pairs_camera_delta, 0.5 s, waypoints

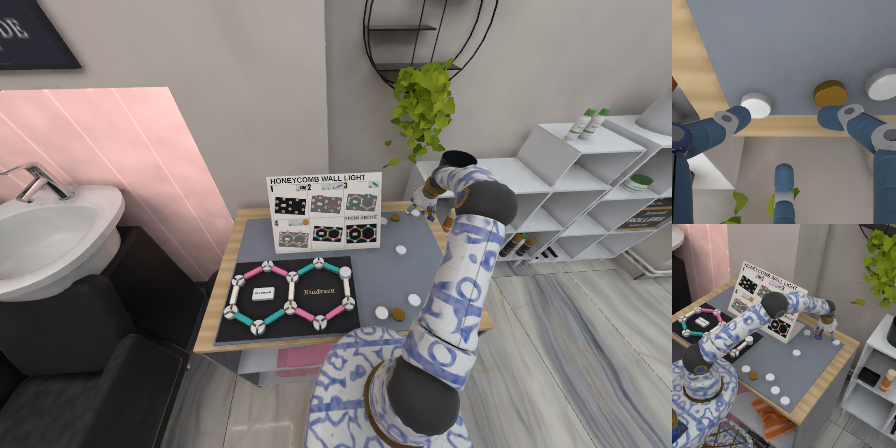R 334 -67 947, -3 32 95, -90 -42 12, 62, tips 0 -39 147, 34 20 146, -34 20 147. Base. Head -4 47. Camera 748, 0 -68 -73

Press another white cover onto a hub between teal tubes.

position x=+35 y=-21 z=+74 rotation rx=+3.8 ry=-0.2 rz=+0.0 grip=-1 thumb thumb_x=+0 thumb_y=+0 thumb_z=+0 index index_x=+0 index_y=-1 index_z=+1 middle middle_x=+0 middle_y=+0 middle_z=+0 | base forward=+0 left=+0 turn_left=+0.0 | head pan=-0.1 tilt=+0.0
